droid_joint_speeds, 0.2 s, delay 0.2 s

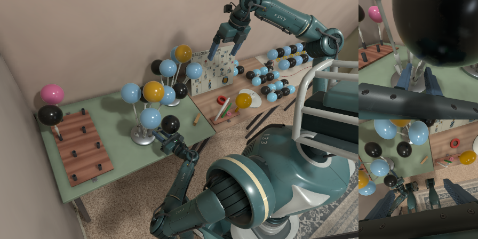R joints 134 11 -112 67 -46 97 -130, 477 -54 469, 0 0 -100, 0 -100 0, 110. L joints 4 26 -53 107 -64 -73 81, 460 175 79, 94 31 -12, 29 -95 -14, 29. Torso joints 304. Base. Camera 43 534 908, 41 -47 -78, -51 -83 23

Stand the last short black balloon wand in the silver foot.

[0.00, 0.00, 0.00, 0.00, 0.00, 0.00, 0.00, 0.00, -0.27, 0.12, -0.16, 0.34, -0.10, -0.24, -0.02, 0.74, 0.001, 0.000, 0.000, 0.00]
